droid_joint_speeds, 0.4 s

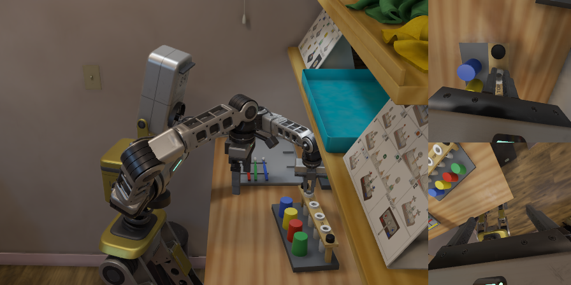R joints 152 33 -118 91 -41 102 -130, 366 -167 1231, 0 0 -100, 0 -100 0, 110. L joints 93 39 -89 81 -95 101 -40, 516 255 968, -2 17 -99, 99 16 1, 14. Torso joints 388. Base. Camera 633 -1291 1932, -26 85 -46, 96 29 -1

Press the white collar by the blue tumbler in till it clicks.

[-0.01, -0.02, 0.00, -0.03, 0.00, 0.00, -0.01, 0.00, -0.07, 0.00, -0.02, -0.01, -0.04, -0.07, -0.01, 0.87, -0.002, 0.000, 0.000, 0.000]
